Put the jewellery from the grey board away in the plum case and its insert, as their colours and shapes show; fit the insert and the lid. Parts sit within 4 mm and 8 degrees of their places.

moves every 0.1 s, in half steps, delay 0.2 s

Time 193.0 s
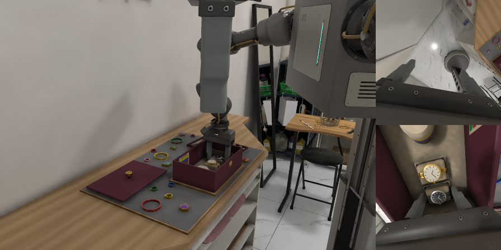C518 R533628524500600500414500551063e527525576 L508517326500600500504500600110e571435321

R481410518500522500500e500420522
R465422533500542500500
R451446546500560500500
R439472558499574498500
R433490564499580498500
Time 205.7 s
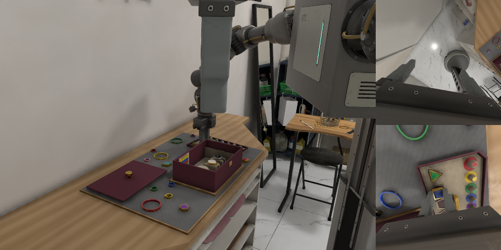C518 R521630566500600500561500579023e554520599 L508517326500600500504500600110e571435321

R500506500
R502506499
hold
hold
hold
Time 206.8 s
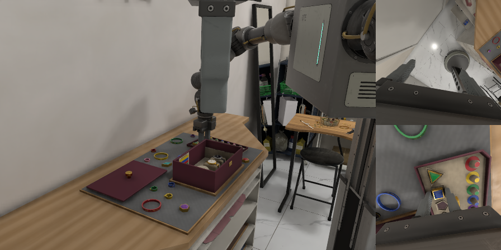C518 R521632566500600500561500579033e554521599 L508517326500600500504500600110e571435321

R512468491
R530454478500502500500
R558456456500504500500
R586474435500506500500
R609492420500506500500
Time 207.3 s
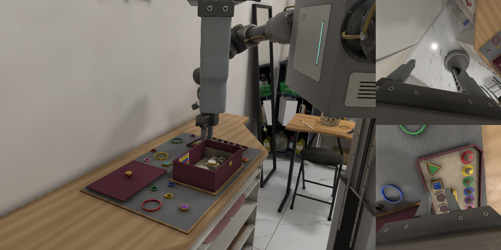C518 R525625563500600500561500579033e556519600 L508517326500600500504500600110e571435321

R615498413499508498500e489528489
R613500414499508498500e475538480
R604500419500506500500e461546470
R585504435500504500500e460548468
R556508457497504499500
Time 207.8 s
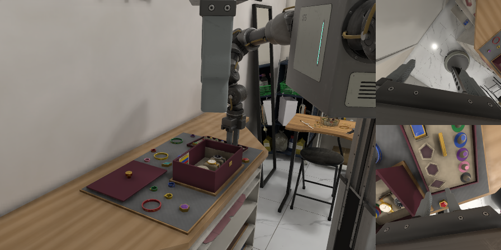C518 R552623543500600500566500575033e556523599 L508517326500600500504500600110e571435321

R530514478
R512522493500502500500
R502520499
R501512502
hold
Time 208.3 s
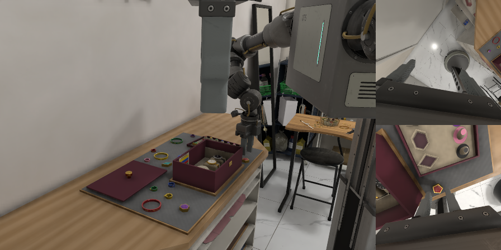C518 R562626536500600500568500573033e551532594 L508517326500600500504500600110e571435321

hold
hold
hold
R500500500500500500508
hold
hold
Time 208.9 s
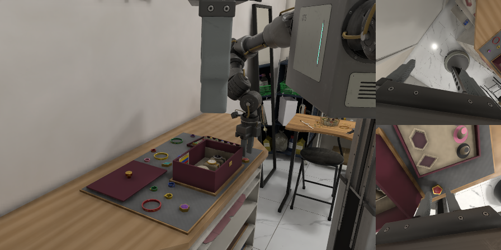C518 R562627536500600500568500573033e552533594 L508517326500600500504500600110e571435321

hold
hold
R499504498500502500500
R499512496500504500500
R499522498500504500500
R500528500500504500500
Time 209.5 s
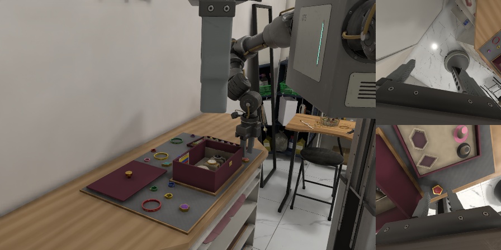C518 R562628535500600500569500573041e552533594 L508517326500600500504500600110e571435321

R500524500
R500518500
hold
hold
hold
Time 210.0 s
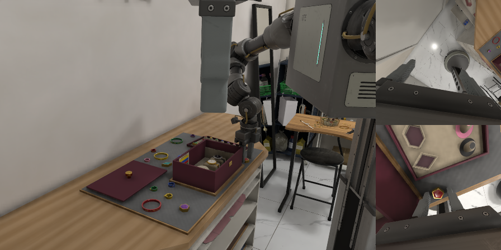C518 R562633535500600500570500571041e554537593 L508517326500600500504500600110e571435321

R500500500500500500460
R500500500500500500460
R500500500500500500462
hold
R502498499
R502490499
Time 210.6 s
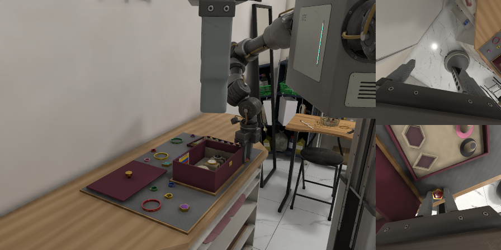C518 R562633535500600500570500571026e554537593 L508517326500600500504500600110e571435321

R498478501
R488462509500498500500
R475454518
R449466541499494498500
R421486562499490498500
